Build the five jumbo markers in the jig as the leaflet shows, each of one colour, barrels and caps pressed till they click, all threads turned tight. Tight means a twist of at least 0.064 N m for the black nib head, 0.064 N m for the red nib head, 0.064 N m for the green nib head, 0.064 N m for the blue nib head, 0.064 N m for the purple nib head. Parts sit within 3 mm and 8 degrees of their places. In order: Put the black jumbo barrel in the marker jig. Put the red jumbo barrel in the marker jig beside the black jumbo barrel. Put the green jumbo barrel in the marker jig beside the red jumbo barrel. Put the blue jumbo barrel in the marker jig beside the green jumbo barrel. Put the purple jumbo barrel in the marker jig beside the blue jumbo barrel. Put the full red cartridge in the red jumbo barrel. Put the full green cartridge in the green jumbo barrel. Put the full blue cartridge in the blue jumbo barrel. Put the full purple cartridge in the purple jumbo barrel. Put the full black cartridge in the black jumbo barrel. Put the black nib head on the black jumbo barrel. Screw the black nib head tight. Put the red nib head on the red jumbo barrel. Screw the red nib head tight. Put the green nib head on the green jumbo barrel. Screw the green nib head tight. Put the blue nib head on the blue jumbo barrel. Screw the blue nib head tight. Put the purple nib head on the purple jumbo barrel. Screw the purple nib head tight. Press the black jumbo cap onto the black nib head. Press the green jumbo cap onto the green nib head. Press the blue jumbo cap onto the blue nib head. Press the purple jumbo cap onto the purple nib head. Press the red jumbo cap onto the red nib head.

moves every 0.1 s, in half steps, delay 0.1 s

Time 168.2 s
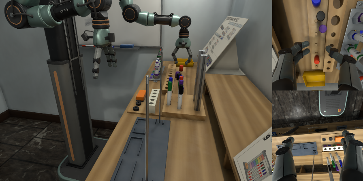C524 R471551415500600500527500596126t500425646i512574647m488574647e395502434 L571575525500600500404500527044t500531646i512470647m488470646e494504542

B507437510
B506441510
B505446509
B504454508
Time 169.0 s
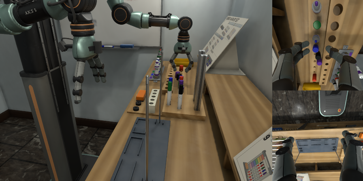C524 R468551373500600501522499598126t500425646i512574647m488574647e391502391 L562575489500600500403500523044t500531646i512470647m488470646e485504503

hold
hold
hold
hold
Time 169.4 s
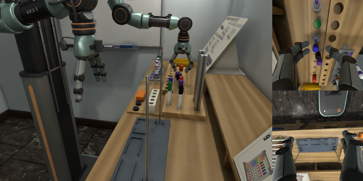C524 R468551375500600500522500598126t500425646i512574647m488574647e391502390 L562575490500600499403500522044t500531646i512470647m488470646e485504503

hold
hold
hold
L500502494
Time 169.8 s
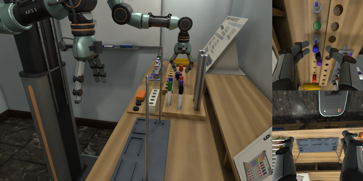C524 R468551373500600500522500598126t500425646i512574647m488574647e391502390 L562575489500600500403500522044t500531646i512470647m488470646e485504503

L502506486
L503504487
hold
hold
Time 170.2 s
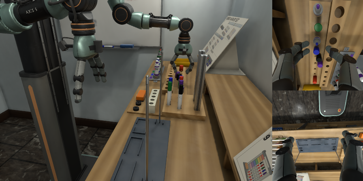C524 R468551374500600500522500598126t500425646i512574647m488574647e391502390 L563576487500600500403500522044t500531646i512470647m488470646e486504501

hold
L496530502t500495500i500504500m500504500
L496558502i500505500
L497560500t500494500i500505500m500505500
